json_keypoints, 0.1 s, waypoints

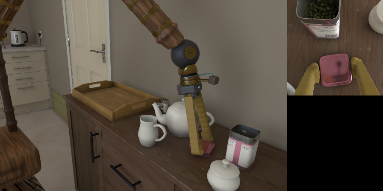R 748 586 26, 30 4 -95, 16 -99 0, 80. Camera 1046 -18 416, -67 67 -32, 71 71 2
{"arm": {"points": [712.3, 581.1, 140.9, 739.7, 635.7, 26.2, 756.0, 537.0, 26.7]}}

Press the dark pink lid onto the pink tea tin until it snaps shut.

{"arm": {"points": [712.5, 580.2, 173.0, 740.8, 627.8, 58.3, 755.3, 544.0, 58.7]}}
